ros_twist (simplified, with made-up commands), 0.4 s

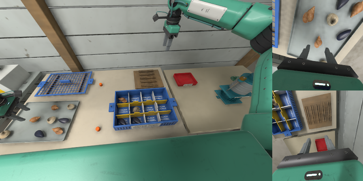R 677 -245 303, 1 0 -100, 100 1 1, 50. L 394 609 92, 0 0 -100, -98 -20 0, 54. Base. Camera 127 -6 581, 61 -6 -79, -9 -100 0

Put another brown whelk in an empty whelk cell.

right_twist: {linear: {x: 0.000, y: 0.000, z: 0.000}, angular: {x: 0.00, y: 0.00, z: 0.00}}
right_gripper: {position: 0.050}
left_twist: {linear: {x: 0.001, y: 0.008, z: -0.052}, angular: {x: -0.01, y: 0.00, z: 0.02}}
left_gripper: {position: 0.054}
cmd_vel: {linear: {x: 0.000, y: 0.000}, angular: {z: 0.000}}
